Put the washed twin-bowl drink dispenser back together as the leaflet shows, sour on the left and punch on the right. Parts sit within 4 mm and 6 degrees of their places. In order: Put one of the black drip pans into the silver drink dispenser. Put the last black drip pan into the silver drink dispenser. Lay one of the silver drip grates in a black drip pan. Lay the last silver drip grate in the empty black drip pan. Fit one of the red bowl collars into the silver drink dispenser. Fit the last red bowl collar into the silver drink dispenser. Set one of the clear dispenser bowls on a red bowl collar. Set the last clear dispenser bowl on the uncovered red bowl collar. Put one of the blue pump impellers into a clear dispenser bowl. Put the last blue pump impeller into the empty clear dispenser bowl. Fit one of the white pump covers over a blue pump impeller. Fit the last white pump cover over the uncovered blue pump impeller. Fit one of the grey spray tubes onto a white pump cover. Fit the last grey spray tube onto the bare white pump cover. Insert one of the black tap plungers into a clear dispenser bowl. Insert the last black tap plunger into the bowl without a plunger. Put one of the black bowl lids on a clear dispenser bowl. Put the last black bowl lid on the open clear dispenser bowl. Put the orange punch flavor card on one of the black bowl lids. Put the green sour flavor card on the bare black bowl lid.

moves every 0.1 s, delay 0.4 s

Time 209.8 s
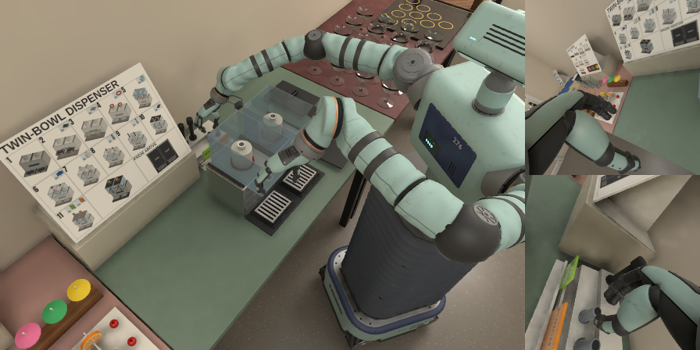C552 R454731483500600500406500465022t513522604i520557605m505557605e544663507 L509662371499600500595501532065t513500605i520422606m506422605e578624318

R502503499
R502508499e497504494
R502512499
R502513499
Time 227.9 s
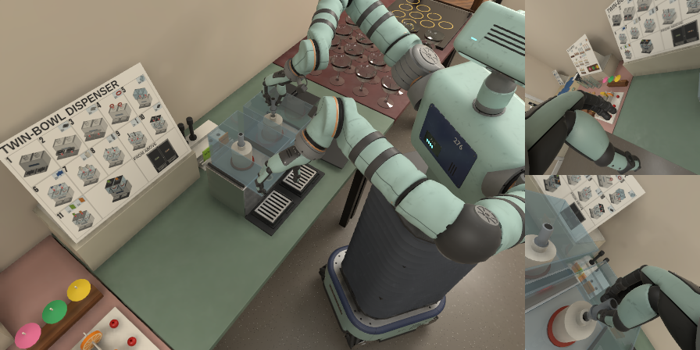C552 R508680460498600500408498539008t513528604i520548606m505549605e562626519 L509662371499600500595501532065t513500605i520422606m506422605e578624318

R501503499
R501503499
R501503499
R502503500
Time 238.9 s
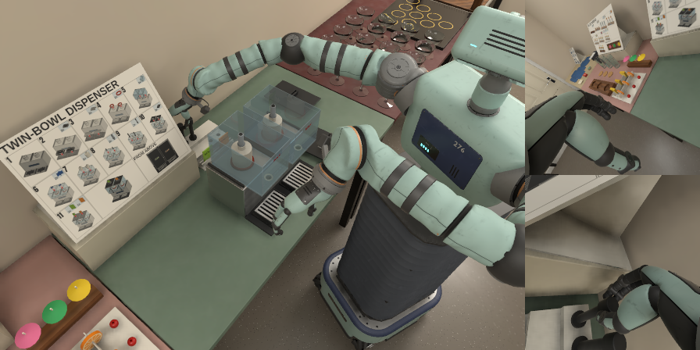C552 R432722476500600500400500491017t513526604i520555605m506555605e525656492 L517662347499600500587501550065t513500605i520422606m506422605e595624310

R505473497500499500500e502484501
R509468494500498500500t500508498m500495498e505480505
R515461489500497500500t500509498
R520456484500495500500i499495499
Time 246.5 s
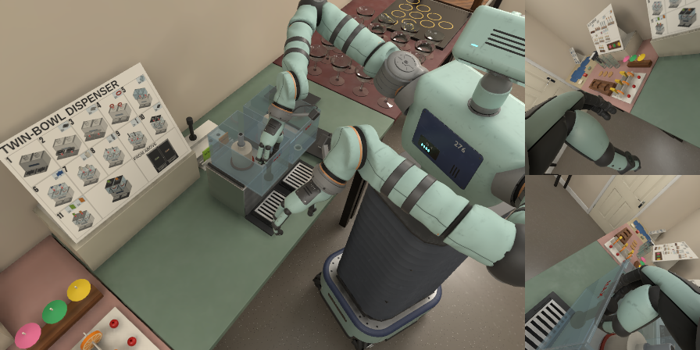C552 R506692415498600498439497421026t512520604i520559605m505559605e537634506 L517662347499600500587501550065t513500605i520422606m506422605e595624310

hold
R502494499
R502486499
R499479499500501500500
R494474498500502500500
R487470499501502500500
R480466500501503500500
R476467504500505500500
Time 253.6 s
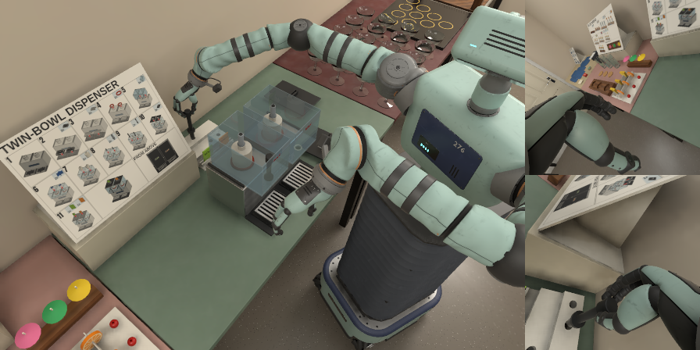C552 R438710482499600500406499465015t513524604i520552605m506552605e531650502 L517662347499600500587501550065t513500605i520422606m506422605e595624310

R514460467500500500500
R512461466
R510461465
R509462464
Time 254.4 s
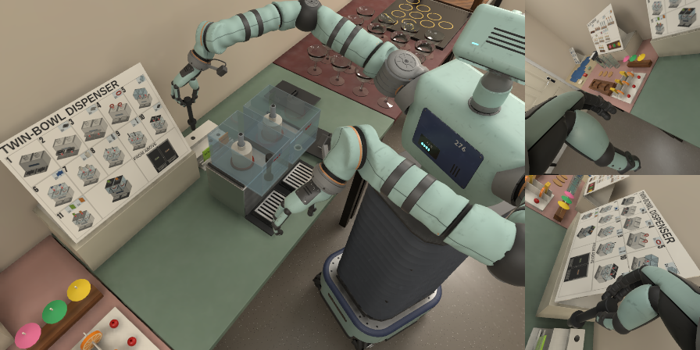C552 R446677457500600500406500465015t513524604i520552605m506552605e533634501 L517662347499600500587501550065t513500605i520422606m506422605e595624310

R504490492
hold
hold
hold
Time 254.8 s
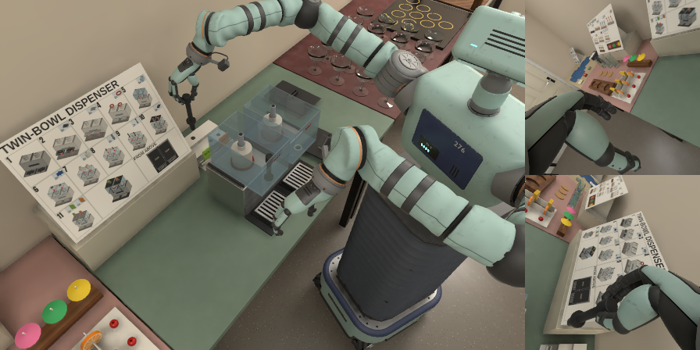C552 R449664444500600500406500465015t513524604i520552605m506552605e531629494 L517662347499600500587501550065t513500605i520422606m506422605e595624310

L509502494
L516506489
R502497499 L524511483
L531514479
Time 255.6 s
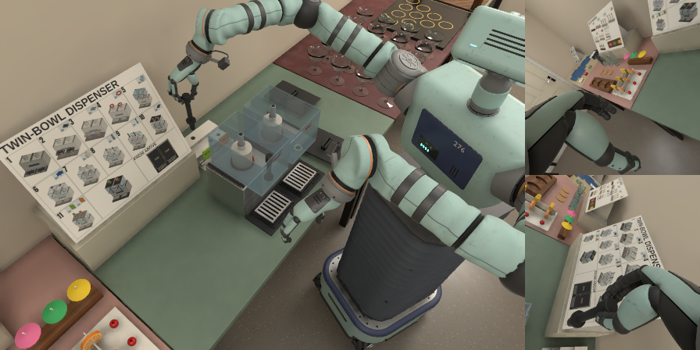C552 R450662442500600500406500465015t513524604i520552605m506552605e531628493 L522665343499600500587501550065t513500605i520422606m506422605e600625304

L523510484
L516507489
L509503495
hold
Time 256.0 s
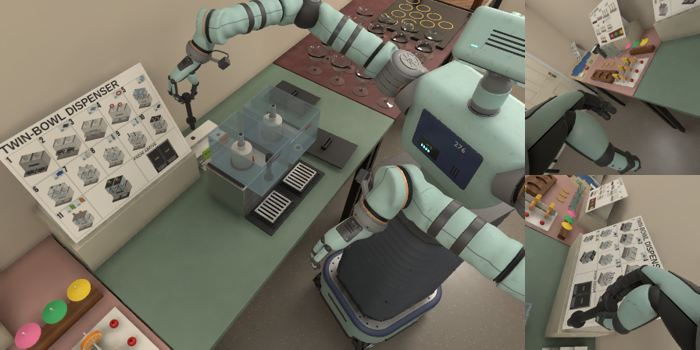C552 R450662442500600500406500465015t513524604i520552605m506552605e531628493 L537673333499600500587501550065t513500605i520422606m506422605e613628293

hold
hold
hold
B499500497
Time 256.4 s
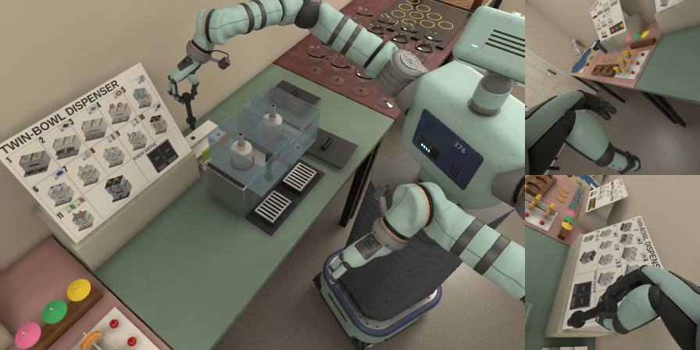C552 R450662442500600500406500465015t513524604i520552605m506552605e531628493 L544677327499600500587501550065t513500605i520422606m506422605e621630288

B496499488
B491497476
L502497502500500500500 B487496463
B483495452
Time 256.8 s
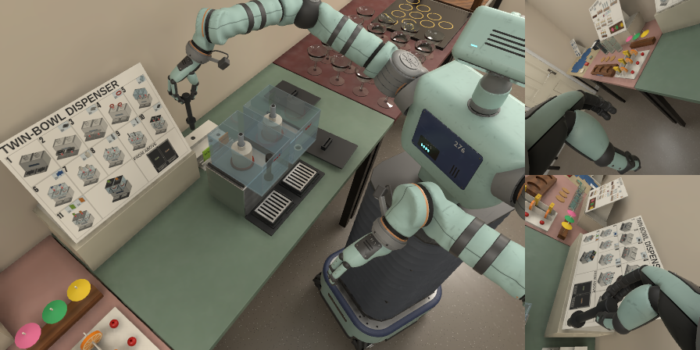C552 R450662442500600500406500465015t513524604i520552605m506552605e531628493 L544677328500600500587500550065t513500605i520422606m506422605e621630289

B479495443
B476494435
B475494429
L502499499 B474494427
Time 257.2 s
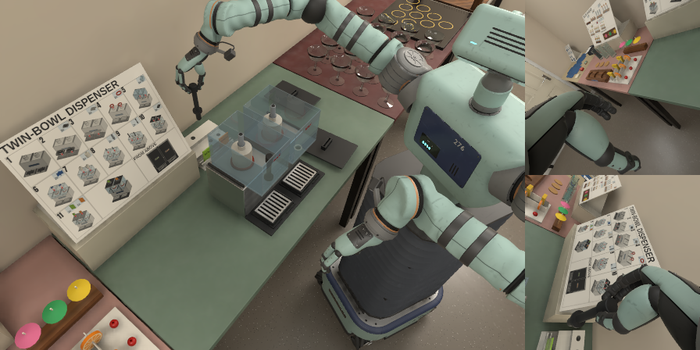C552 R454662457500600501404500472015t513524604i520552605m506552605e540628503 L540677336500600500590500544065t513500605i520422606m506422605e615630292

B473494427
B474493428
B476494432
Rt502514496i499494498m499493497 B478495439
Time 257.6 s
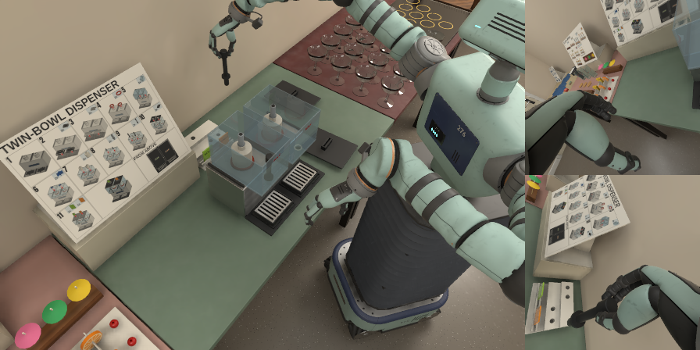C552 R475662499500600500400500491015t513524604i520552605m506552605e567628526 L535677363500600500597500525065t513500605i520422606m506422605e599630305

B481495447
B485496457
B489497469
Rt501512497i498495499m500494498 B493498482
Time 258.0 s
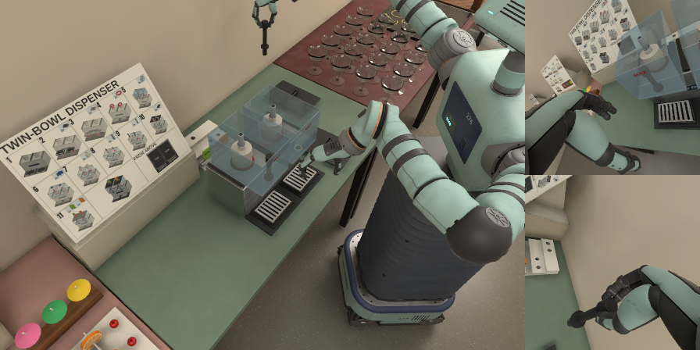C552 R506662539500600500401500513015t513524604i520552605m506552605e602628546 L536676394500600500600500503065t513500605i520422606m506422605e585630323

Rt501509498i499496499m500495499
hold
Rm500495498
hold
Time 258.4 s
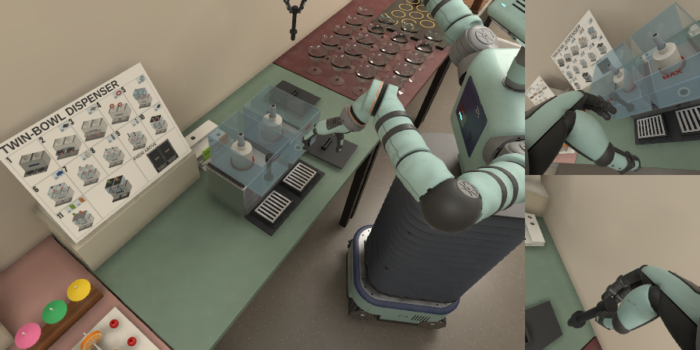C552 R530662560500600500404500527015t513525604i521552605m505552605e625628553 L540676412500600500599500490065t513500605i520422606m506422605e579630335

hold
hold
R502501499e496508501 L501502499
R500509499e494518503 L500509499e496510501
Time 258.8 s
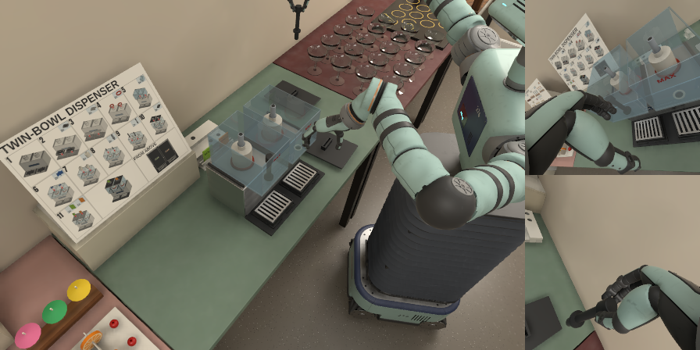C552 R531662561500600500404500528015t514524604i521552606m505552606e627628554 L539677413500600500599500489065t513500605i520422606m506422605e578630336

R498518499500500499500e493527504 L499517499500500499500e495517501
R498523499e494532505 L498522499e493522500
R500522499e496530505 L499522499e493522500
R501519499e497528505 L501519500e494521500
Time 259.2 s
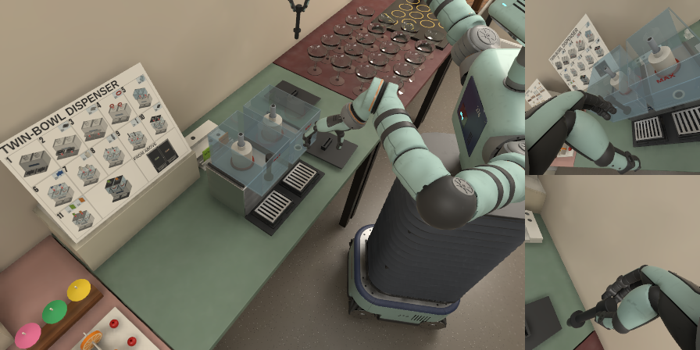C552 R532662561500600500404500528015t514524604i521552605m506552606e628629554 L540677413500600500599500489065t513500605i520422606m506422605e578631336

R502519498e495530504 L503520499e493523500
R502518499e495529504 L502518499e493522500
R501518499t500510497e494529504 L501519499e492523500
R501516499e495525503 L500517499e493520500
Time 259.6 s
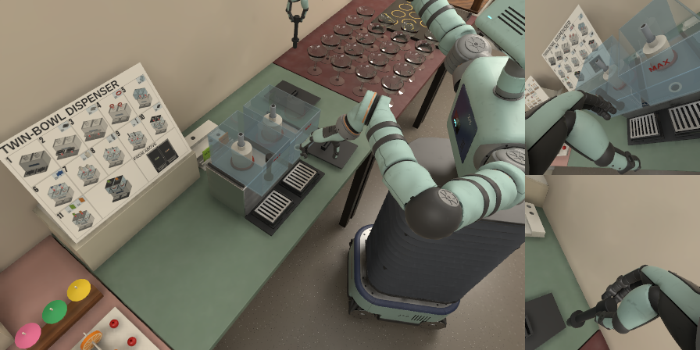C552 R531673561501600500404501528015t514524604i521552605m506552606e626642557 L539687413501600500599499489065t513500605i520422606m506422605e576639336

R502517499e495525503 L501518499e493520500
R502518499e494530504 L502518499e492523500
R502514499e495527504 L502515499e494520499
R502510498e495525503 L502512499e495517499
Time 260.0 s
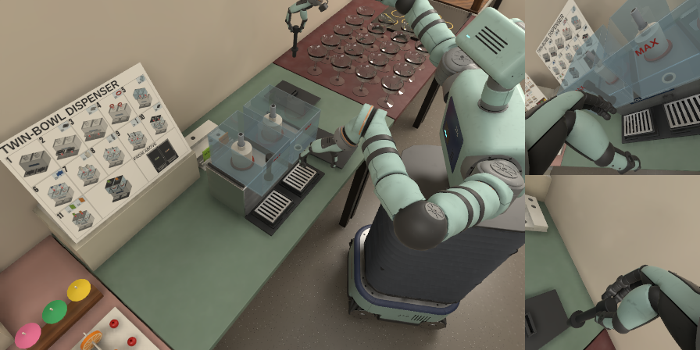C552 R531682561501600500404501527015t514524604i521552605m506552606e625655559 L539697413501600500599499489065t513500605i520422606m506422605e573649336

R503505499e494524502 L503507499e495516500
R503499499500500501500e496516502 L503500499500500501500
L502496499
R503496499
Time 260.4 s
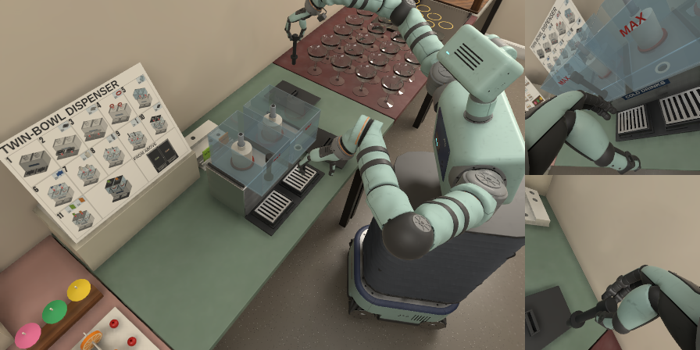C552 R531690561501600500404501528015t514524604i521552605m506552606e625666561 L539705413501600500599499489065t513500605i520422606m506422605e570657335

hold
hold
R499494491
R499485482
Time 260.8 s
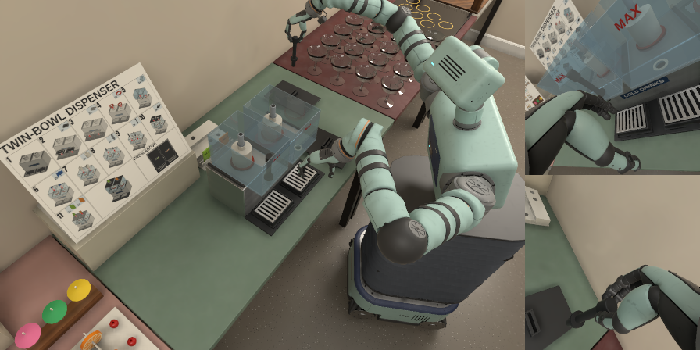C552 R531691561500600500404500528015t514524604i521552605m506552606e624672562 L539706413500600500599500489065t513500605i520422606m506422605e570660335

R498477471
R496473461500499500500
R494471456500496500500
R494471455500492500500t499512496i499494498m500494497
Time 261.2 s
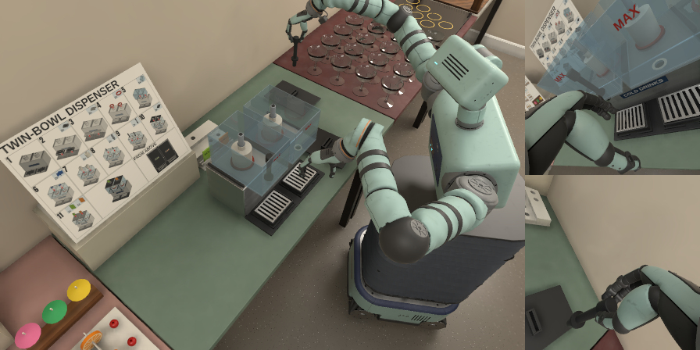C552 R532691560500600500404500527015t514524604i521552605m506552606e623672562 L540707413500600500599500489065t513500605i520422606m506422605e570660335

R494471455500489500500t500513496m500493497
R494471455500488500500
R494470455499487500500i498494498m499493497
R494471455499486500500
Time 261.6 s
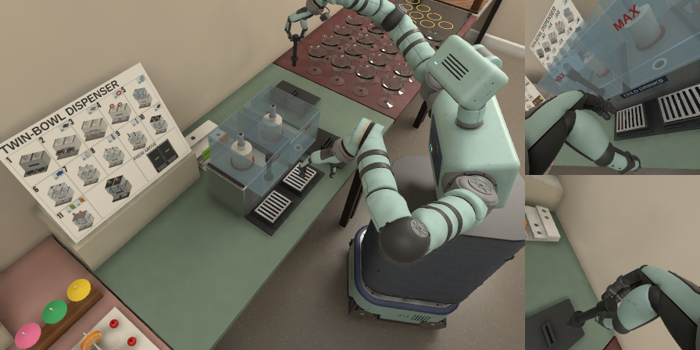C552 R530680544500600500403500525015t514524604i521552605m506552606e616669558 L540706413500600500599500489065t513500605i520422606m506422605e570660335

R493472454500485500500t501513496
R493473454500484500500
R493474454500484500500
R494475453500483501500
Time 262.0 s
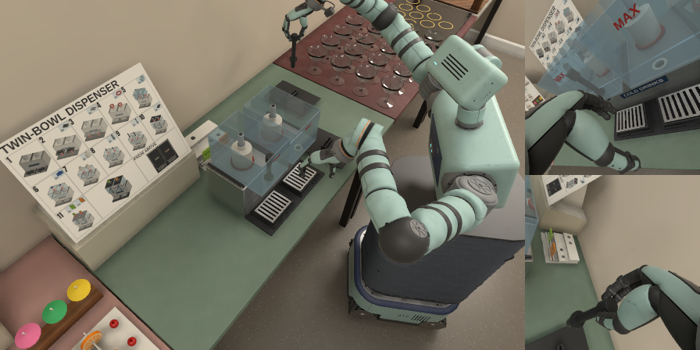C552 R526667525500600500400500507015t513525604i521552605m506552606e605664551 L540707413500600500599500489065t513500605i520422606m506422605e570660335

R493477452499483501500
R493480452499484500500
R494486450500484500500
R495492448500483501500
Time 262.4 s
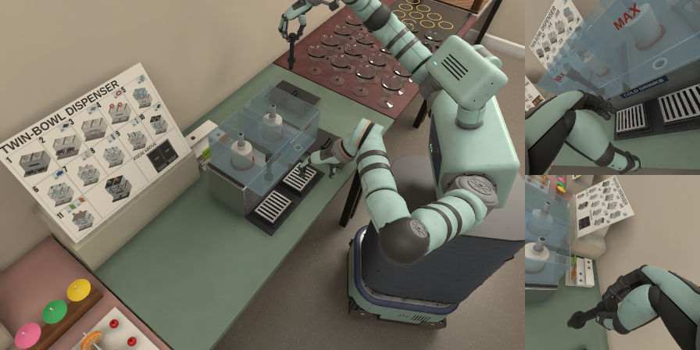C552 R523655504501600500401501483015t513525604i520552605m505552606e594657539 L540707413500600500599500489065t513500605i520422606m506422605e570660335

R498501449499484501500
R501509451499485501500
R505516455499486500500
R509523459500487500500
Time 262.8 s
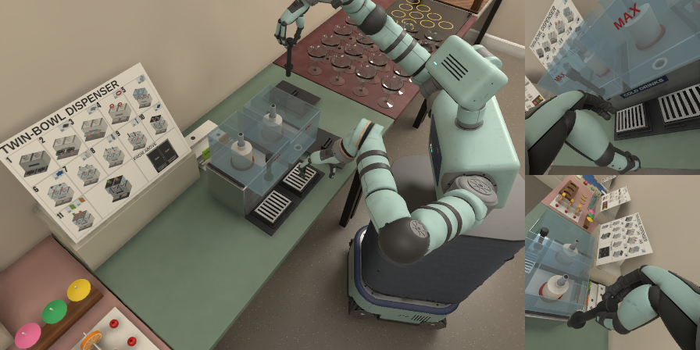C552 R519647483501600500409501458015t513525604i520552605m505552606e586651522 L540707413500600500599500489065t513500605i520422606m506422605e570660335

R512530466500487500500
R515535472499488500500
R516537479499490500500
R515537486499491500500
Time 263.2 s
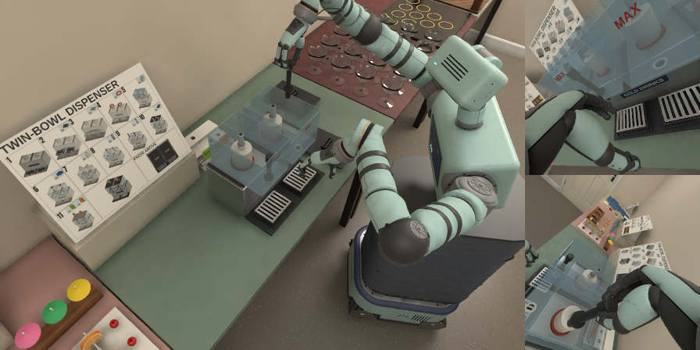C552 R519651460501600500421501438015t513525604i520552605m505552606e580653511 L540707413500600500599500489065t513500605i520422606m506422605e570660335

R512533492499494500500
R507526496500497500500
R504521498
R502518500
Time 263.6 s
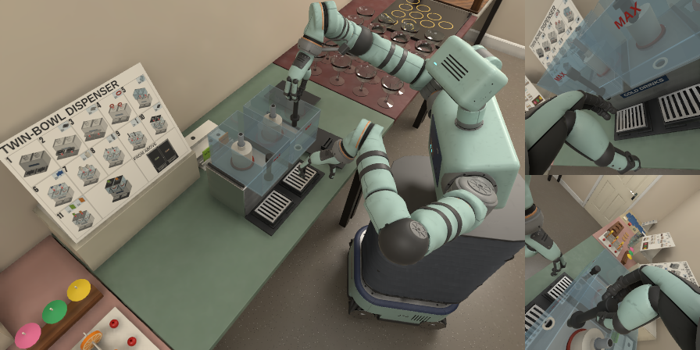C552 R525667447500600500434500425015t513525604i520552605m505552606e576664513 L540707413500600500599500489065t513500605i520422606m506422605e570660335

R501510501
hold
hold
hold
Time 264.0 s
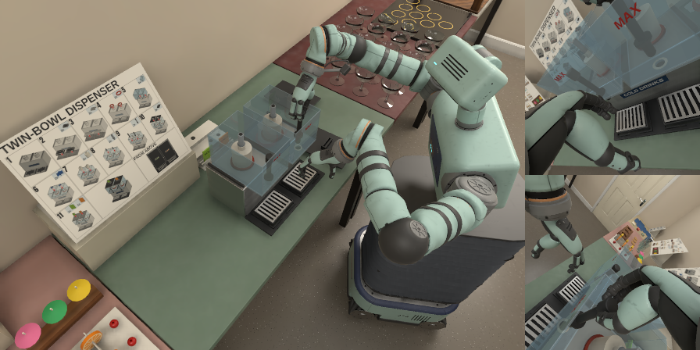C552 R528680444500600500439500421015t513525604i520552605m505552606e575673516 L540707413500600500599500489065t513500605i520422606m506422605e570660335

hold
R502499501
R502499502
R502499503
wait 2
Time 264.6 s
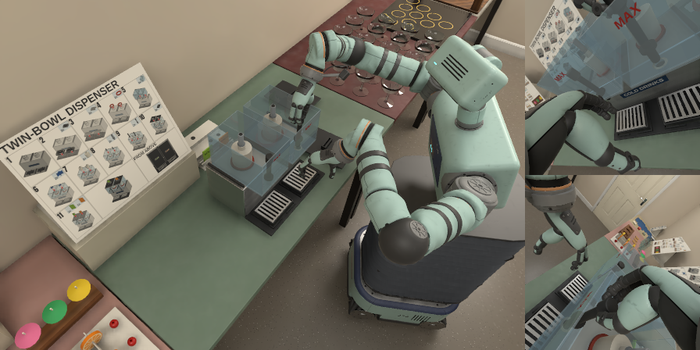C552 R528682444500600500438500421015t513525604i520552605m505552606e575675517 L540707413500600500599500489065t513500605i520422606m506422605e570660335

hold
R502500501499500500500
R503502501498500501500
hold
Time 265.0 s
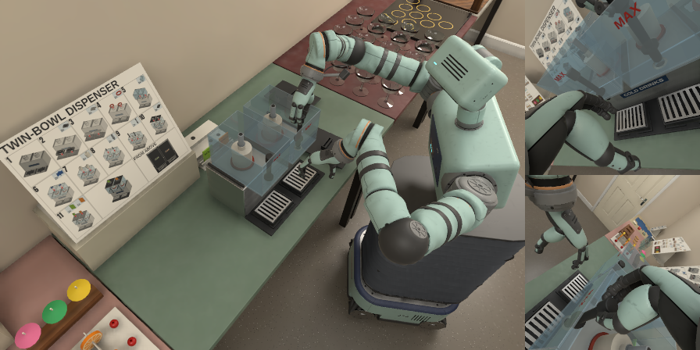C552 R528683445500600500438500421015t513525604i520552605m505552606e575675518 L540707413500600500599500489065t513500605i520422606m506422605e570660335

R502499501
hold
hold
hold
R502499500
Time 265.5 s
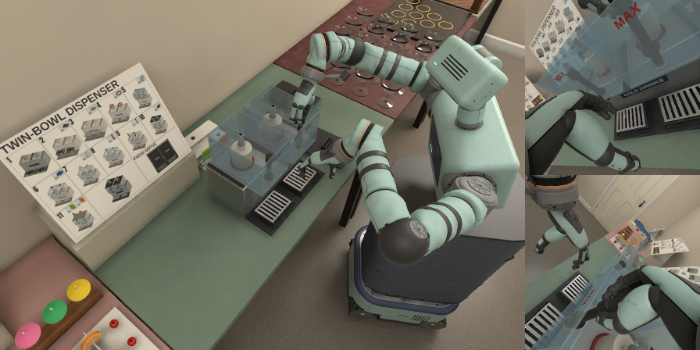C552 R528684445499600498438498421015t513525604i520552605m505552606e575676519 L540707413500600500599500489065t513500605i520422606m506422605e570660335

R502500499
R501501500
R501502500
R502503500
R502504500
R501503501
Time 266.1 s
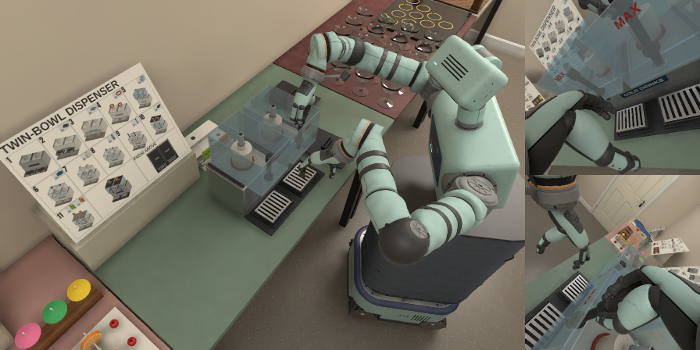C552 R529684445499600498438498421015t513525604i520552605m505552606e575676519 L540707413500600500599500489065t513500605i520422606m506422605e570660335

R501503501
R502503501
R502504500
R501504500
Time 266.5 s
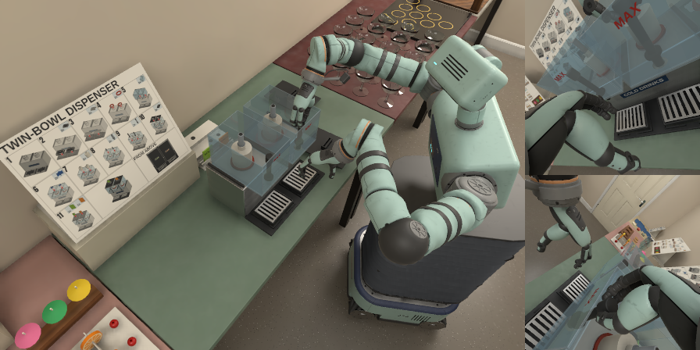C552 R529686445499600498438498421015t513525604i520552605m505552606e575678519 L540707413500600500599500489065t513500605i520422606m506422605e570660335

R501503500
R502503500
R502503500
R501503501
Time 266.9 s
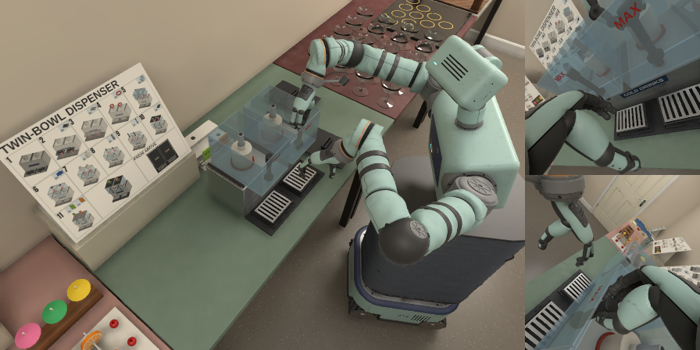C552 R529688445499600498438498421015t513525604i520552605m505552606e575679520 L540707413500600500599500489065t513500605i520422606m506422605e570660335

R501503500
R501501500
hold
hold
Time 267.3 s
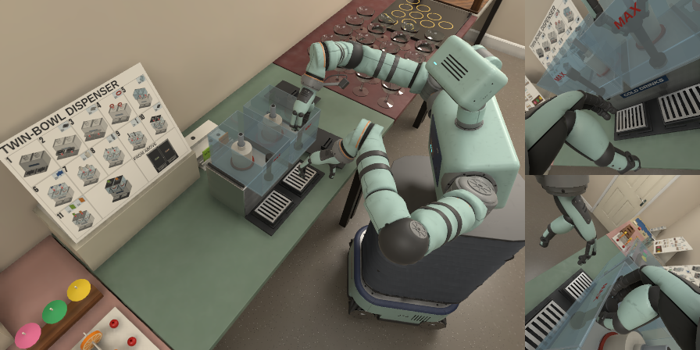C552 R529690445499600498439498421015t513525604i520552605m505552606e575680520 L540707413500600500599500489065t513500605i520422606m506422605e570660335

Rt500507498i500497499m500497499 L505503510500502500500t500495500i500504500m500505500
Rt500501500i500499500m500499500 L510507521500505500500t500490500i500510500m500511500
R501499501t500499500i500501500m500501500 L518511530500510500500t500489500i500510500m500512500
Rt500499500i500502500m500502500 L525514537500514500500t500489500i500510500m500512500
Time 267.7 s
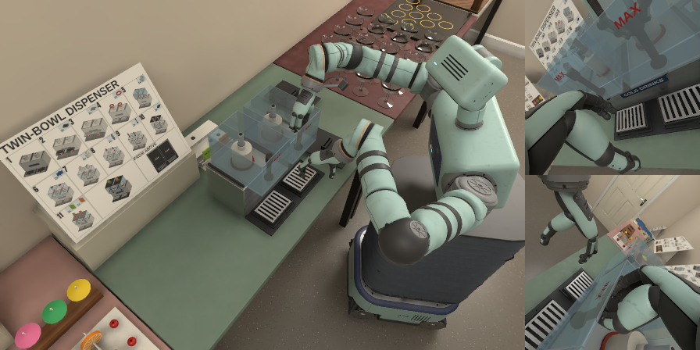C552 R528692445499600498438498421015t513525604i520552605m505552606e575681520 L540707413500600500599500489065t513500605i520422606m506422605e570660335

Rt500498500i500502500m500502500 L530515541500516500500t500491500m500505500
Rt500498500i500503500m500503500 L531515541500518500500t500497500i500506500m500505500
Rt500496500i500504500m500504500 L530516542501518500500t500497500i500505500
R502497500t500498500i500504500m500504500 L527516543501516500500t500498499i499503499m500502499
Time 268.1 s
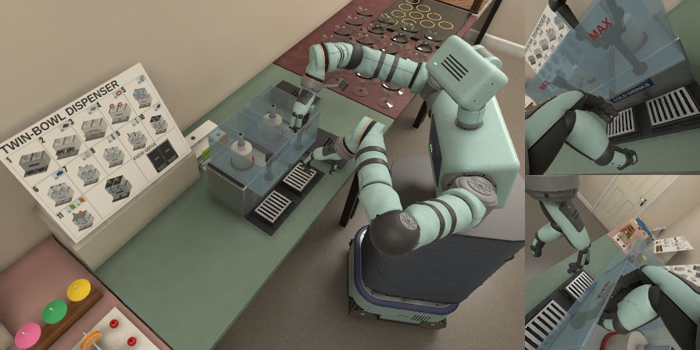C552 R528692445499600498438498421017t513523604i520553606m505553606e575681520 L544710421500600500598500480048t513491605i520430606m506431606e565661341

R501491500m500503499 L519517544500512500500t500491498i499506498m500505498
R501483501 L510518545500508500500t500499500i500501500m500501500
R500477503 L501519547501504500500i500499501m500499501e491527543
R499473506 L494520547e495528542
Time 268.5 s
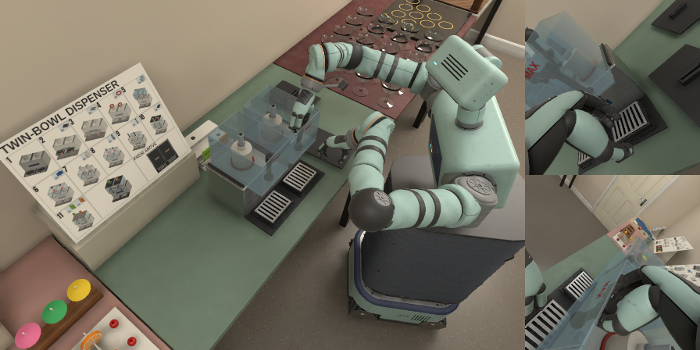C552 R529692445499600498438498421023t512521604i520556606m505556606e575681520 L556718439500600500590500456034t513484605i520438606m506439606e558665357

R498473513 L493520546i500499500
R499475520 L495517542
R501480530 L499514533
R504485538 L502509522
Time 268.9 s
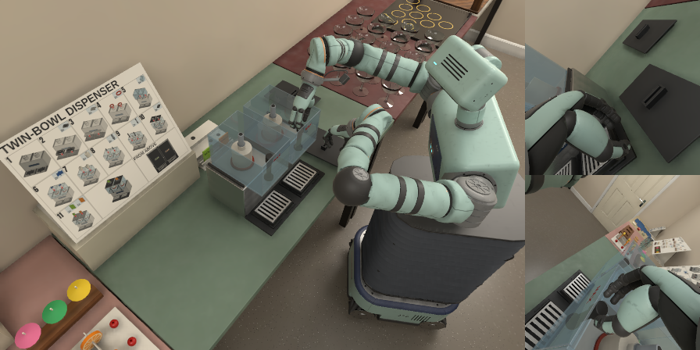C552 R528685445499600498438498421027t512520604i520559606m505559605e575677520 L561726459500600499583499444028t513481604i520440605m506441605e553672378

R508492545 L502503510
R510498549
R510503550501500499500
R508508550
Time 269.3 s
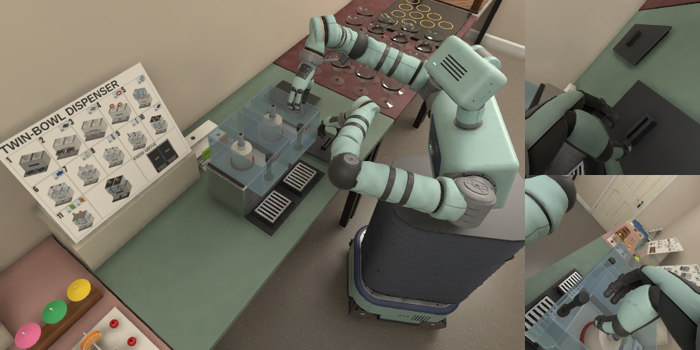C552 R527675455499600498439498421027t512520604i520559606m505559605e578672523 L559735478500600499583499444030t513482605i520440605m506439606e554680395

R503512550
R500514550
R497515549e513516516
R495515549
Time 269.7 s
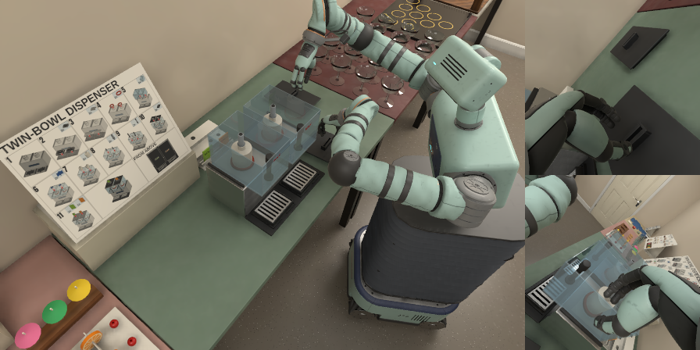C552 R531675476499600498438498421027t512520604i520559606m505559605e586673537 L560736480500600500583500444030t513482605i520439605m506439606e555681397

R494515548502500500500
R495515548
R496514546
R497512541
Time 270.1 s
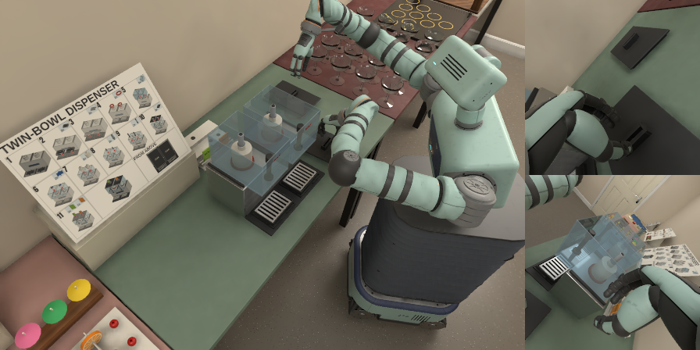C552 R531681499500600498439498421027t512520604i520559606m505559605e595680548 L560736480500600500583500444030t513482605i520439605m506439606e554681397

R499509531
R500506520
R501502509
hold
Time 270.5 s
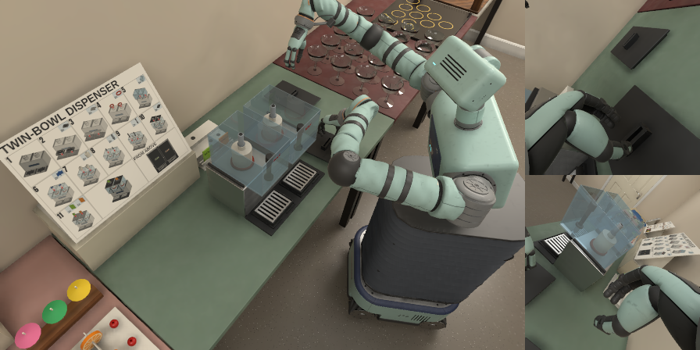C552 R528688521500600499439499421027t512520604i520559606m505559605e600684553 L559736480500600500583500444030t513482605i520439605m506439606e554681397

R501498498
hold
hold
hold
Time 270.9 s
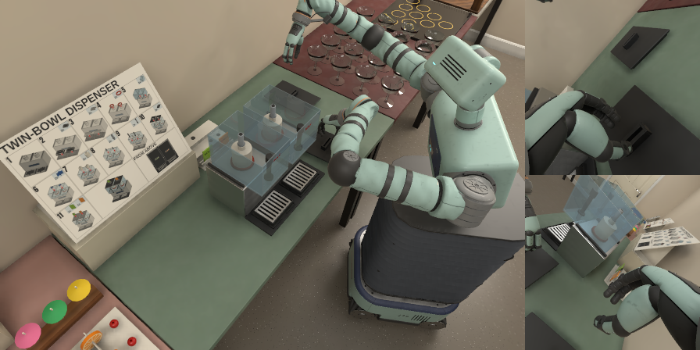C552 R527692531500600499439499421027t512520604i520559606m505559605e602685554 L559736480500600500583500444030t513482605i520439605m506439606e554681397

R501498498
R501498497
hold
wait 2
L500504499
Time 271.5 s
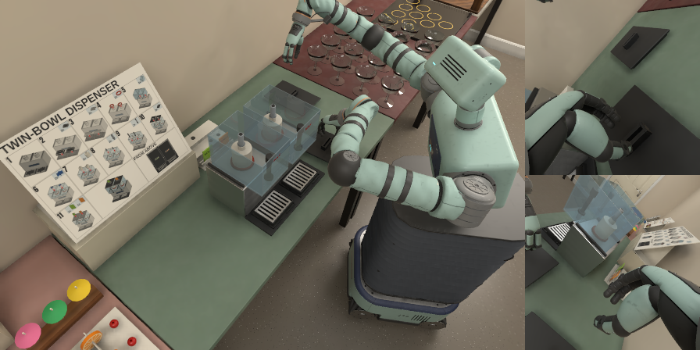C552 R527692531500600500439500421027t512520604i520559606m505559605e602685554 L559736480500600500583500444030t513482605i520439605m506439606e554681397

L500511499
L501515499
L501517499
L500514499
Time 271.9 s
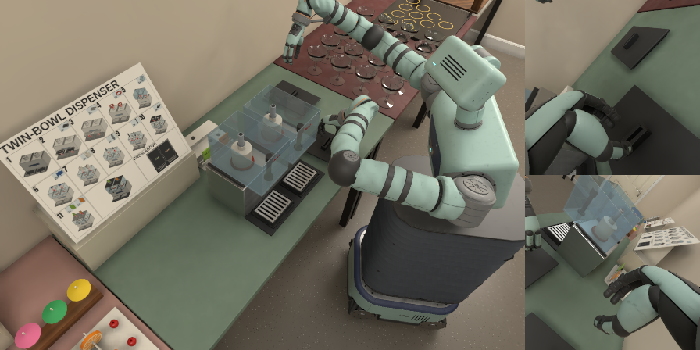C552 R527692531500600500439500421027t512520604i520559606m505559605e602685554 L559736480500600500583500444030t513482605i520439605m506439606e554681397

L501510498
L502505499
L501500499
hold
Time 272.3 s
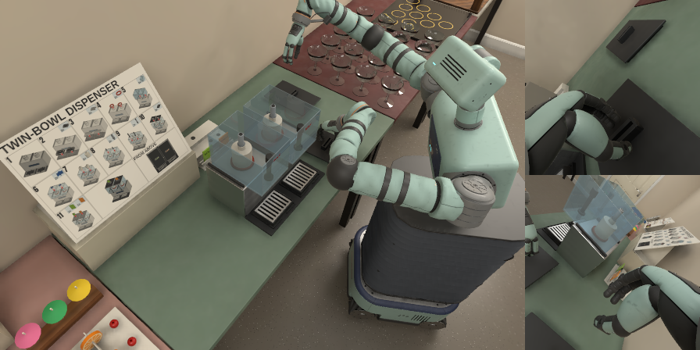C552 R527692531500600500439500421027t512520604i520559606m505559605e602685554 L559744480500600500583500444030t513482605i520439605m506439606e554686397

hold
Lt500497500i500503500m500503500
Lt500495500i500505500m500506500
Lt500495500i500505500
Lt500495500i500505500m500506500
Lt500496500i500505500m500506500
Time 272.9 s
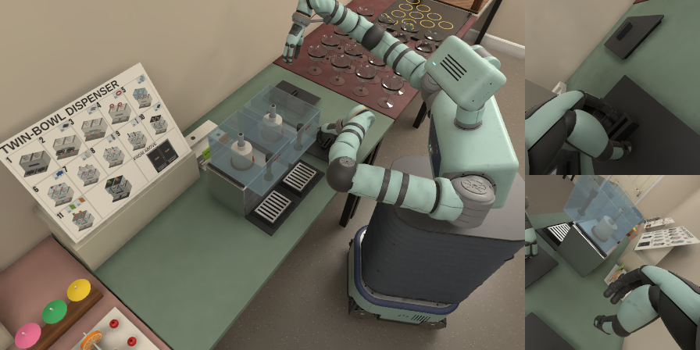C552 R527692531500600500439500421027t512520604i520559606m505559605e602685554 L559746480500600500583500444030t513482605i520440605m506440606e554688397

Lt500496500i500505500m500506500
Lt499500500i500505500m500501500
Lt500497499i500501500m500503499
Lt500490497i499503498m499505497
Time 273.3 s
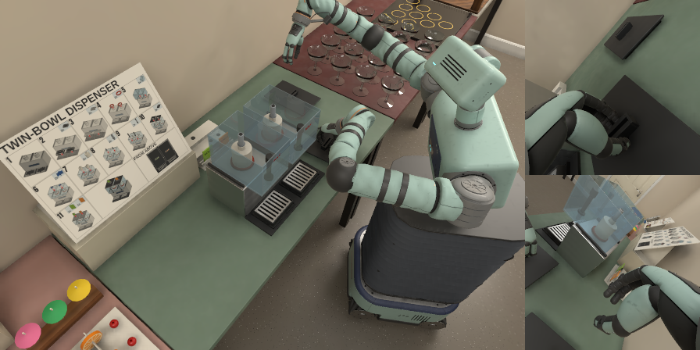C552 R527692531500600500439500421027t512520604i520559606m505559605e602685554 L559746480500600500583500444018t513476605i520446605m506446606e554688397

Lt501483495i499506498m499508497
Lt501482494i499507497m499508496
hold
Li499508497m500509496
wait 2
